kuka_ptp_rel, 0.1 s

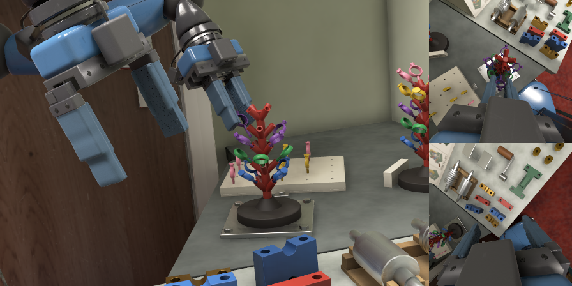R joints -2 -8 130 0 -102 31, 433 -205 213, 34 1 -94, -46 -87 -18, 94. L joints 7 1 104 30 -86 -56, 513 161 153, 35 -45 -82, -79 -61 0, 22. Torso joints 788. Base. Camera 548 -781 350, -8 97 -24, 99 5 -11

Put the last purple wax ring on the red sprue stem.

R: PTP_REL {A1 0.04, A2 0.04, A3 -0.06, A4 0.02, A5 0.01, A6 -0.03}
L: PTP_REL {A1 -0.03, A2 0.04, A3 -0.05, A4 -0.02, A5 0.01, A6 0.02}
L: GRIP(20.7)
